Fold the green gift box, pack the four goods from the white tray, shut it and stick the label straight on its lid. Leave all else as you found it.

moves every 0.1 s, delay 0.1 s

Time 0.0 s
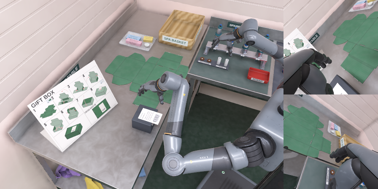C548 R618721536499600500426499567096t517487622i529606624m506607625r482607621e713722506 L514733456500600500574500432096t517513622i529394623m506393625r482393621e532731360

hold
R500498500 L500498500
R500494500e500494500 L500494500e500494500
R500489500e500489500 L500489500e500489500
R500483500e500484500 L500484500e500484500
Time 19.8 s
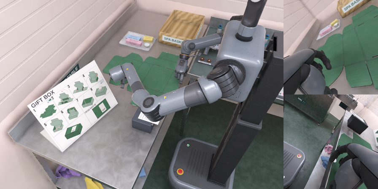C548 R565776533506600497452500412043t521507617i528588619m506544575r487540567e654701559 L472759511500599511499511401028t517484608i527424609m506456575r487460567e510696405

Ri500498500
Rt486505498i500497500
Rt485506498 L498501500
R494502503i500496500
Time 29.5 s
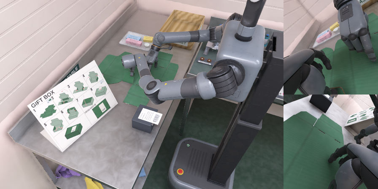C548 R515772553499600499439498421050t517500624i527589625m506544574r487541566e614711563 L484761539499599511502511401029t517485608i527423609m506456575r487460567e515698431

L519487466499501499500
L528498462
L533506461
L534513460
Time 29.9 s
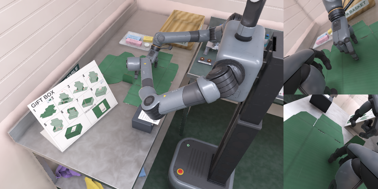C548 R515772553499600499439498421050t517500624i527589625m506544574r487541566e614711563 L493755523499599511502511401028t517484608i527423609m506456575r487460567e512699410

L533517461
L532522462
L530525463
L529527463
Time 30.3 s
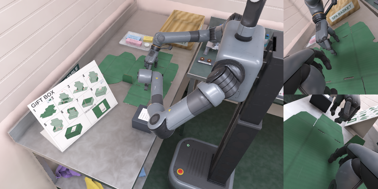C548 R515772553499600499439498421050t517500624i527589625m506544574r487541566e614711563 L508762506499599511502511401028t517484608i527423609m506456575r487460567e518705391

L525526468
L518524477
L511522488
L505523497
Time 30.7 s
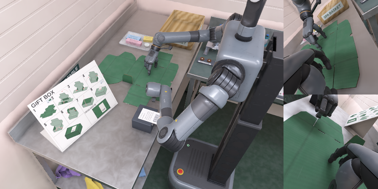C548 R515772553499600499439498421050t517500624i527589625m506544574r487541566e614711563 L518772493500599511502511401028t517484608i527423609m506456575r487460567e528709378

L500519502
L498510502
L498507501499500500500
hold
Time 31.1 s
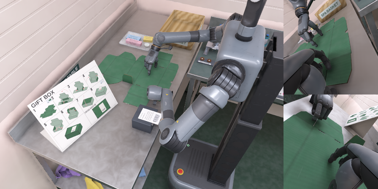C548 R515772553498600499439498421050t517500624i527589625m506544574r487541566e614711563 L519777493500599511502511401027t517484607i527423609m506456575r487460567e530711378

Lt500501501
L499506503
L499505507t500502501
L500504510
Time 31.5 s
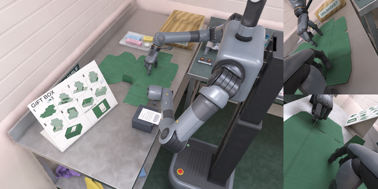C548 R515772553498600499439498421050t517500624i527589625m506544574r487541566e614711563 L519777493499599510502510401028t517484607i527423609m506456575r487460567e530711378

L500504512
L500504510
L500504506
L500502505t501499500
